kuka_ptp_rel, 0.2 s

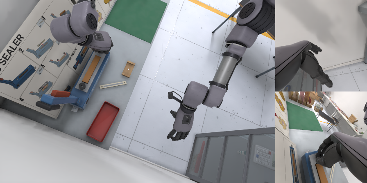R joints -4 35 96 69 -105 -111, 299 -386 99, 0 0 -100, -48 87 0, 18, tips 15 28 124, 22 62 125, 5 62 125, -12 43 56, -28 41 50. L joints 29 -16 35 148 31 -154, 568 -19 -3, 0 0 -100, -100 0 0, 96, tips 15 12 123, 26 -105 124, 5 -106 125, -16 -106 122, -40 -102 103. Torso joints 614. Base. Camera 674 -308 774, -29 14 -95, -10 98 18

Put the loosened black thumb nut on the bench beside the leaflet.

R: PTP_REL {A1 -7.30, A2 4.09, A3 7.75, A4 2.49, A5 7.52, A6 4.94}
R: GRIP(2.7)
L: PTP_REL {A1 -0.18, A2 -0.01, A3 0.24, A4 0.06, A5 0.07, A6 -0.12}
